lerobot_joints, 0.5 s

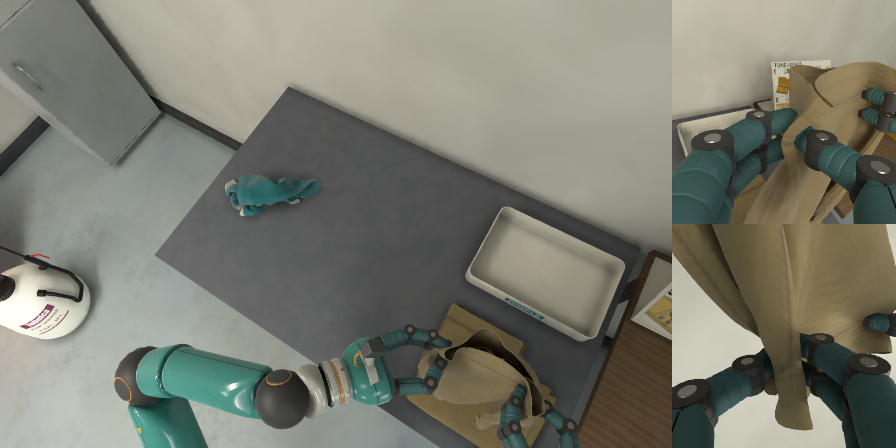R joints 121 70 -39 113 76 -65 -34, 532 -45 511, 74 61 -26, -58 79 21, 0, tips 0 -10 143, 12 6 146, -12 8 147. L joints 136 85 -63 115 -92 48 -38, 532 84 509, 74 -62 -26, -58 -78 21, 0, tips 0 12 145, 12 2 145, -12 -1 145. Torso joints 392. Base. Camera 423 115 1170, 28 29 -92, 53 -84 -10
{"right_j1.pos": 120.8, "right_j2.pos": 70.0, "right_j3.pos": -38.7, "right_j4.pos": 113.5, "right_j5.pos": 75.6, "right_j6.pos": -65.2, "right_j7.pos": -34.1, "right_grip.pos": 0, "right_thumb_x.pos": 0.0, "right_thumb_y.pos": -9.8, "right_thumb_z.pos": 143.2, "right_index_x.pos": 11.5, "right_index_y.pos": 5.6, "right_index_z.pos": 145.9, "right_middle_x.pos": -11.5, "right_middle_y.pos": 8.4, "right_middle_z.pos": 147.3, "left_j1.pos": 136.2, "left_j2.pos": 85.2, "left_j3.pos": -62.9, "left_j4.pos": 114.9, "left_j5.pos": -92.3, "left_j6.pos": 48.3, "left_j7.pos": -38.1, "left_grip.pos": 0, "left_thumb_x.pos": 0.0, "left_thumb_y.pos": 12.1, "left_thumb_z.pos": 145.1, "left_index_x.pos": 11.5, "left_index_y.pos": 1.6, "left_index_z.pos": 145.3, "left_middle_x.pos": -11.5, "left_middle_y.pos": -0.9, "left_middle_z.pos": 145.5, "t1.pos": 392.2, "forward.pos": 0.0, "left.pos": 0.0, "turn_left.pos": 0.0}

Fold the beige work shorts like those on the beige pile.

{"right_j1.pos": 126.9, "right_j2.pos": 70.1, "right_j3.pos": -37.2, "right_j4.pos": 118.1, "right_j5.pos": 76.7, "right_j6.pos": -72.6, "right_j7.pos": -27.2, "right_grip.pos": 0, "right_thumb_x.pos": 0.0, "right_thumb_y.pos": 15.2, "right_thumb_z.pos": 128.2, "right_index_x.pos": 11.5, "right_index_y.pos": -17.1, "right_index_z.pos": 133.3, "right_middle_x.pos": -11.5, "right_middle_y.pos": -16.3, "right_middle_z.pos": 133.0, "left_j1.pos": 140.3, "left_j2.pos": 88.4, "left_j3.pos": -59.2, "left_j4.pos": 119.8, "left_j5.pos": -89.7, "left_j6.pos": 54.7, "left_j7.pos": -34.2, "left_grip.pos": 0, "left_thumb_x.pos": 0.0, "left_thumb_y.pos": -19.0, "left_thumb_z.pos": 126.2, "left_index_x.pos": 11.5, "left_index_y.pos": 22.3, "left_index_z.pos": 132.7, "left_middle_x.pos": -11.5, "left_middle_y.pos": 19.2, "left_middle_z.pos": 132.6, "t1.pos": 392.3, "forward.pos": 0.1, "left.pos": 0.1, "turn_left.pos": 0.0}
